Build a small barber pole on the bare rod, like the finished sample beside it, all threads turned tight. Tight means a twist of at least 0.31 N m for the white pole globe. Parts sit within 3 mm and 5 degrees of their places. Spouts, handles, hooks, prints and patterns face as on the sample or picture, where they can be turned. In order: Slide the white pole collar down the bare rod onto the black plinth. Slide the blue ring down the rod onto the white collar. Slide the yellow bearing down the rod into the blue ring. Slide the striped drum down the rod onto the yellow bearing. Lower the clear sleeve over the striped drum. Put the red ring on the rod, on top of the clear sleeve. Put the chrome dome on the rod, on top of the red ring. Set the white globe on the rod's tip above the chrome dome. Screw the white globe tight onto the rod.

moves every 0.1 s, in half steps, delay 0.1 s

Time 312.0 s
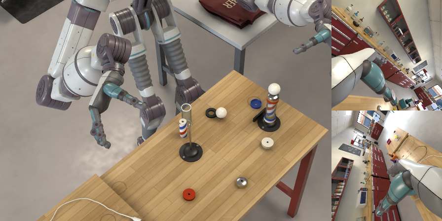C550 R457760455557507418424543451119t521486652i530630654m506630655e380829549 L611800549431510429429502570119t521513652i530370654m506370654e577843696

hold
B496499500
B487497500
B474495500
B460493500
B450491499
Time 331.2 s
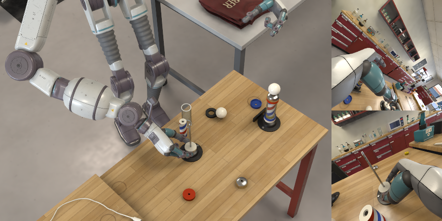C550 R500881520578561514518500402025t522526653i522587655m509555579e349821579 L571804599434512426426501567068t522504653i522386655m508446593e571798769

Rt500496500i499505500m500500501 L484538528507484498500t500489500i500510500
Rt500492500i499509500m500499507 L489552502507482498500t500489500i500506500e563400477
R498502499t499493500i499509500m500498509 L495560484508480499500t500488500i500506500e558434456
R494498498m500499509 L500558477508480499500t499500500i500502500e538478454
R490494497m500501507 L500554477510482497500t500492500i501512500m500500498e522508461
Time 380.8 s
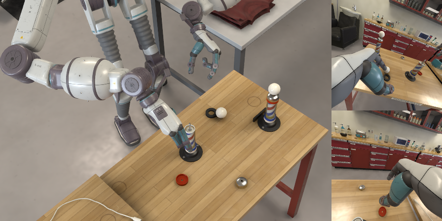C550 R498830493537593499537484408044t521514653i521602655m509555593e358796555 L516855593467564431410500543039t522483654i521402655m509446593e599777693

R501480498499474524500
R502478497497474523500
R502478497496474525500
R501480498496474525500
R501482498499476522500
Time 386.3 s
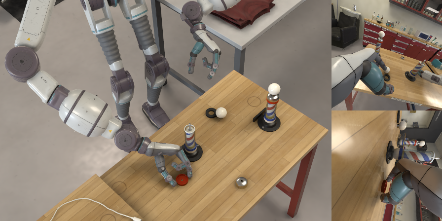C550 R493887491544553427586500552029t521524653i522592655m509555593e359797555 L516855593467564431410500543039t522483654i521402655m509446593e599777693

Rt501500500i500498500
Rt501506499i501493499m500500499
Rt502512497i502488497m500499496
Rt501518496i502483496
Ri502484496m500500496
R500500500t501515498i502486497m500500496
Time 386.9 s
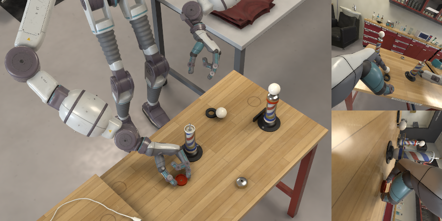C550 R493886491544553427586500552023t521527653i523586655m509554590e358797555 L516855593467564431410500543039t522483654i521402655m509446593e599777693

R498492499503502500500t504510498i502489497m500500496
R501478498506504499500t503507499m500500496
R501458498513510500500i501495499m500500496
R501442498518518499500t500505500i500496500m500500496
R499438494522522497500t499492503i498512504m499500509
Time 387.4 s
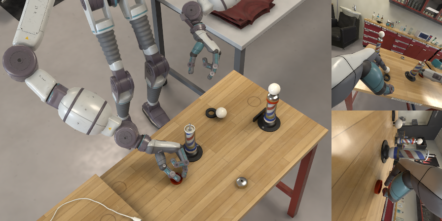C550 R493882491541556428588498548000t522543650i525569651m509554584e357794554 L516855593467564431410500543039t522483654i521402655m509446593e599777693

R501464498516514499500t499494503i498509504
R500488497506506499500t499498502i499505503
Rt500503501m500501503
Rt500505500i500495500
Rt500505500i501495500
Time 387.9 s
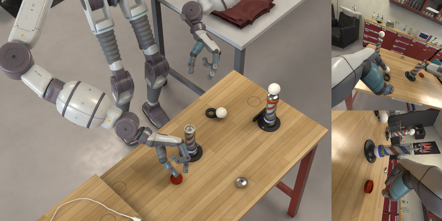C550 R493874490534563430592492538004t521541653i524576655m508554592e355791553 L516855593467564431410500543039t522483654i521402655m509446593e599777693

Rt500505500i501495500
R500500500i501495500
Rt500504500i500495500
Rt500496500i499504500
R499504502497500500500t500492500i499508500
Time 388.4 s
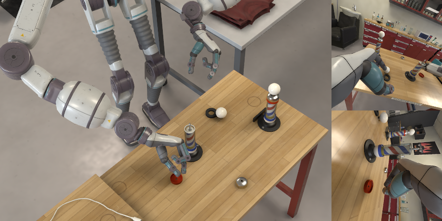C550 R493874490534563430592492538000t522547653i525569655m508554593e355791553 L516855593467564431410500543039t522483654i521402655m509446593e599777693

R495510504496498502500t500488500i499512500
R494512505496498502500t500488500i499512500
R496510502494498501500t500488500i499512500
R496514505496498502500t500488500i498512499
R495512504496498502500t500489500i498511499
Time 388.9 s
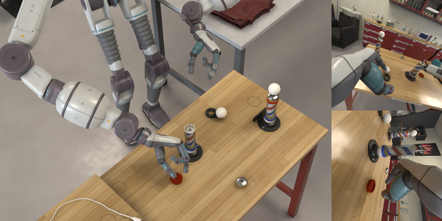C550 R492875491534562429592494539013t521535653i523581655m508555593e354793555 L516855593467564431410500543039t522483654i521402655m509446593e599777693

R493512502494498501500t500489500i499511500
R494514505494498501500t500491500i499509500
R494512505496498502500
R495512504495498504500
R495512504493498502500
